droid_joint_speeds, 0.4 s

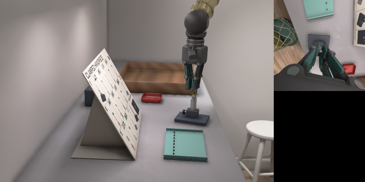R joints 138 53 31 124 -75 -62 9, 598 -305 149, 0 0 -100, 70 -71 0, 10. Torso joints 646. Camera 1080 919 497, -21 -94 -28, -98 21 2

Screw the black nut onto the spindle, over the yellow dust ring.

[0.12, -0.09, -0.19, -0.03, 0.11, 0.12, 1.92, 0.94, 0.000]
